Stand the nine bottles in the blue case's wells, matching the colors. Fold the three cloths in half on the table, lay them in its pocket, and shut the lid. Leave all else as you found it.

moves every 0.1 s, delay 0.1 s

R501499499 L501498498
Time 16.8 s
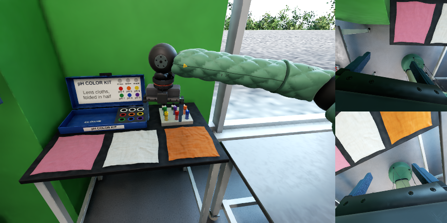C530 R496578374500600500600500492110e619539348 L341560372500600500600500492110e306547258

B502501502
B507505507
B515509514
B521514521
B526517525
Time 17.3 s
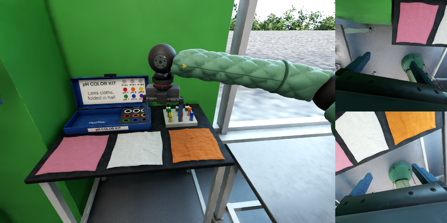C530 R495578375500600500600500492110e617540349 L341560373500600500600500492110e305547259

B531520529
B532521532
B531521532
B530520530
B527518526
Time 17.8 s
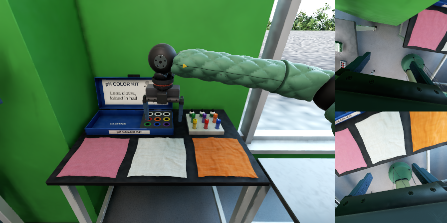C530 R496578374500600500600500492110e619539347 L341561372500600500600500492110e307548258

B523515522
B516510516
B509505509
hold
hold
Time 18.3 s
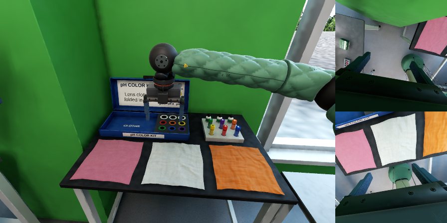C530 R497578374500600500600500492110e620539347 L342560372500600500600500492110e307548257

R501498498
hold
hold
hold
hold
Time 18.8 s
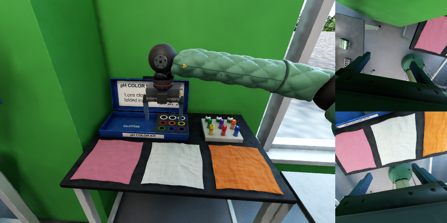C530 R496578374500600500600500492110e618539348 L341561372500600500600500492110e307547258

hold
R508501507500500500460
R515505519500500500460
R522509530500500500460
R526512536500500500460 L501499499
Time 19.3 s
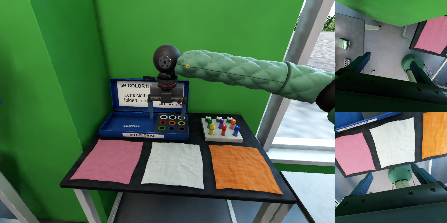C530 R501581382500600499600500492085e622542347 L341560372500600500600500492110e306547258

R529512539500500500465
R529511538
R529511539501500500500
R529511538e505508498
R529511539e501507500
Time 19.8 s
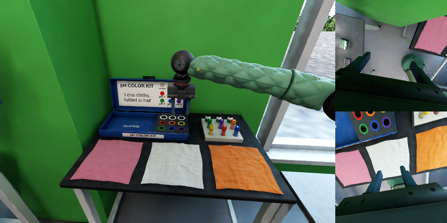C530 R517588404500600499600500492050e627547344 L341560372500600500600500492110e306548258

R528511539e499507501 L501498499
R529512540
R528511538
R525510533
R522509528
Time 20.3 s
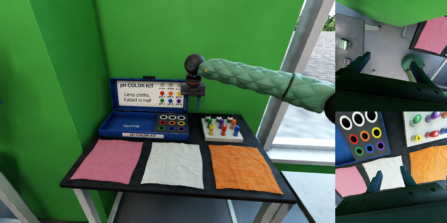C530 R531595425500600499600500492050e628550344 L341560372500600500600500492110e306548258

R516505520
R511503514501500500500
R506501507
hold
hold
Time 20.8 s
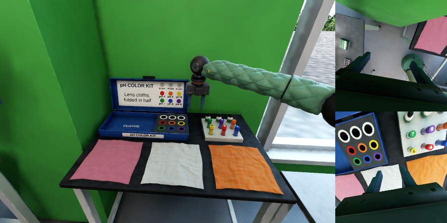C530 R536597432500600500600500492050e628551344 L341560372500600500600500492110e306548258

hold
hold
hold
R501497498
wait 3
R508501506
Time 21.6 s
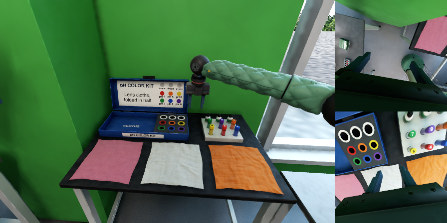C530 R536597432500600500600500492050e628551344 L341560372500600500600500492110e306548258

R515505514
R521509522
R525511528
R527511531
R527511530
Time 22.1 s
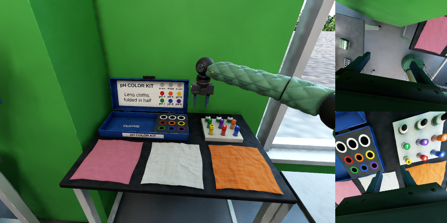C530 R547602445500600500600500492050e626554345 L341560372500600500600500492110e306548258

R527511529
R528512530
R527514530
R523517527
R518520520501500500500
